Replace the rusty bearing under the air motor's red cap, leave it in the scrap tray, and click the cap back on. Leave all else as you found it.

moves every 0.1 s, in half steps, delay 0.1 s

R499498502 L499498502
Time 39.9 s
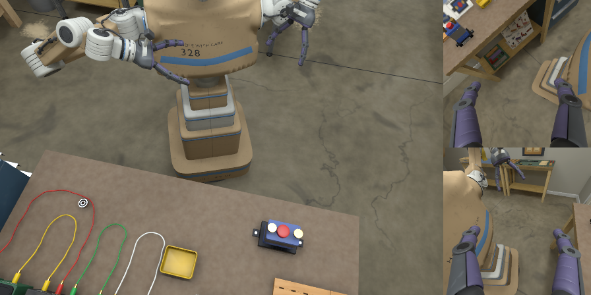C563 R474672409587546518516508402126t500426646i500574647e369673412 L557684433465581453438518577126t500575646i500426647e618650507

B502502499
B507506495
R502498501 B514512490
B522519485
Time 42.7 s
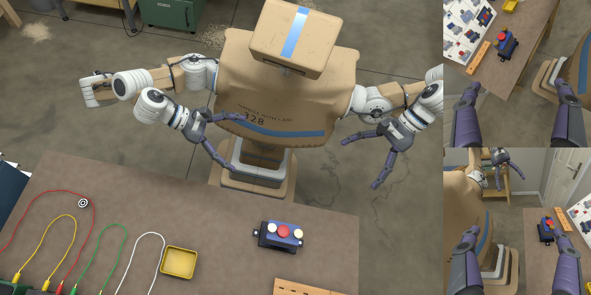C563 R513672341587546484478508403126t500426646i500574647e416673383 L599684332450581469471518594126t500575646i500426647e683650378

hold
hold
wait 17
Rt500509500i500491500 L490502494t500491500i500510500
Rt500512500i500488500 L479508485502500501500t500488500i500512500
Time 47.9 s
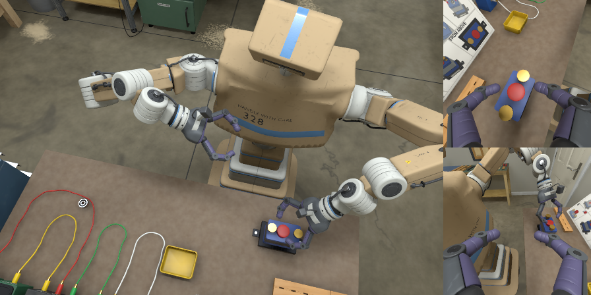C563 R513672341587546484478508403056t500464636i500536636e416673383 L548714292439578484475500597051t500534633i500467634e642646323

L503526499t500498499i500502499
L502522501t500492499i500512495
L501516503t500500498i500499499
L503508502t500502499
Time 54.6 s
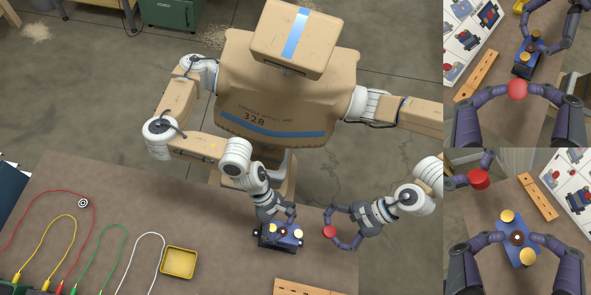C563 R550718292549575457434500425037t500473630i500526631e466668343 L579710290439578484475500597030t500524630i500478631e666651336

R498516503
L498496503
R498500503
hold
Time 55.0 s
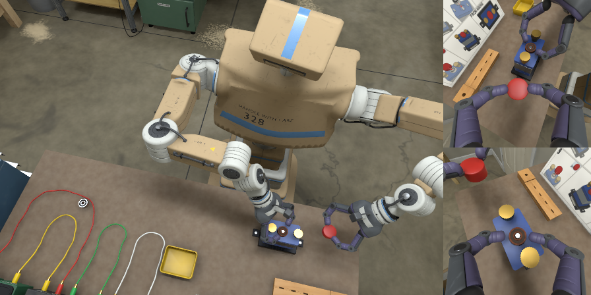C563 R550721292549575457434500425037t500473630i500526631e466671342 L579710290439578484475500597030t500524630i500478631e666651336

hold
Rt500506500i500495500
hold
R499498502i500495500
Rt500502500i500495500
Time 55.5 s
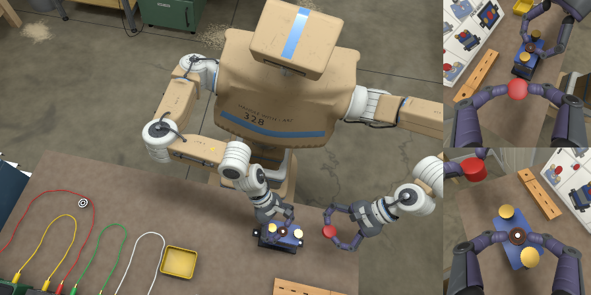C563 R550721292549575457434500425028t500478630i500523631e466671342 L579710290439578484475500597030t500524630i500478631e666651336

Rt500501500i500495500
Rt500502500i500498500
Rt500499500i500497499
Rt500501498i500494497
R500496504t500502498i500493497
R500494504
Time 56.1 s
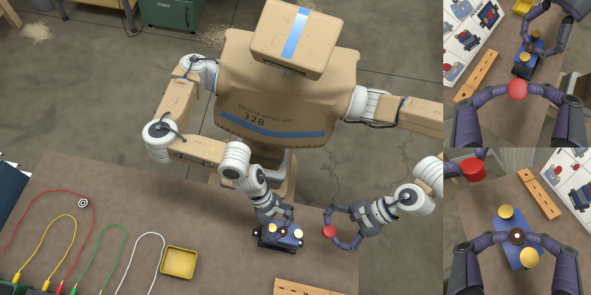C563 R550721292549575457434500425024t500479629i500519630e466671342 L579710290439578484475500597030t500524630i500478631e666651336

R500486504t500504499i500493498
R500474504i500492497
R498458503t500505498i500491496
R496446502500502500500i500490495
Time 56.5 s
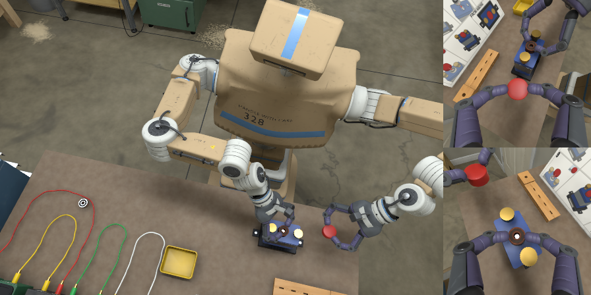C563 R550718292549575457434500425024t500479630i500519631e466669343 L579710290439578484475500597030t500524630i500478631e666651336

R474446496500506500500i500491496
R440460488498512499500
R408480478500516500500
R393502477500520500500 L496498502
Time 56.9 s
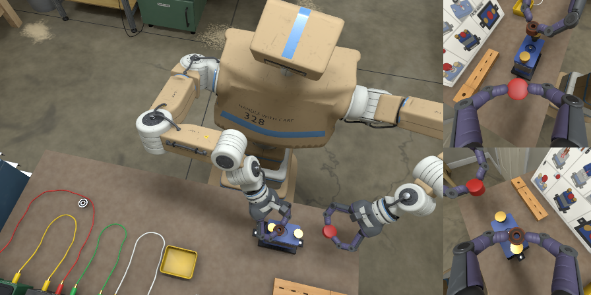C563 R542709290547575453430500429023t500479630i500519631e463664345 L579710290439578484475500597030t500524630i500478631e666651336

R391518476500520500500
R395526478500520500500
R393530477500520500500
R393532477499520502500
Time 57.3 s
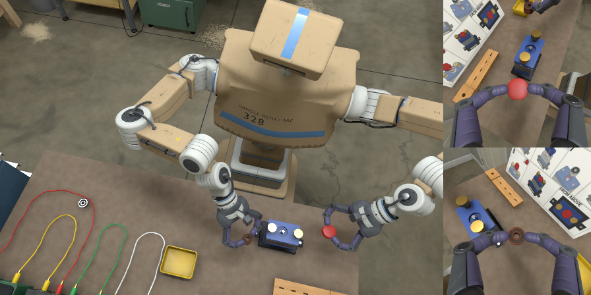C563 R520713284540575447420500440023t500479630i500519631e449667350 L579710290439578484475500597030t500524630i500478631e666651336

R396534476499520502500
R396536476500520500500
R396540476500520500500
R398542477500520500500
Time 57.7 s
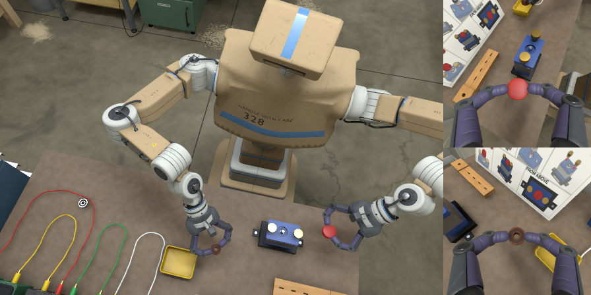C563 R495722278531575442412500453023t500479630i500519631e436674357 L579710290439578484475500597030t500524630i500478631e667651336

R404542478500520500500
R407544480499518502500
R426538484497514501500
R450532491498510499500
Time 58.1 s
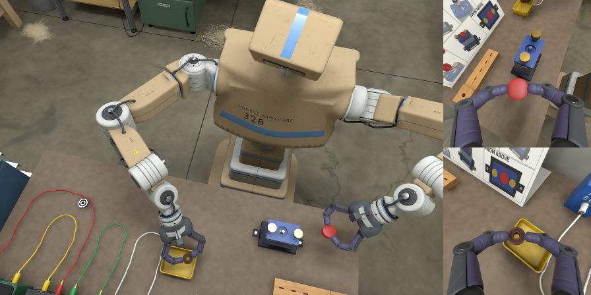C563 R476732273524575438407500464023t500479630i500519631e430680362 L578710290439578484475500597030t500524630i500478631e666651336

R473520495500506500500
R489506498
hold
hold
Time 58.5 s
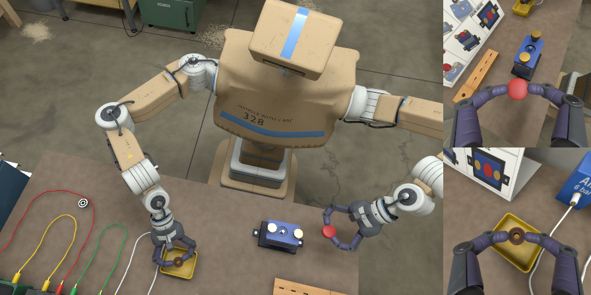C563 R472735272522575438406500467023t500479630i500519631e429682363 L578710290439578484475500597030t500524630i500478631e666651336

hold
hold
hold
R503498502
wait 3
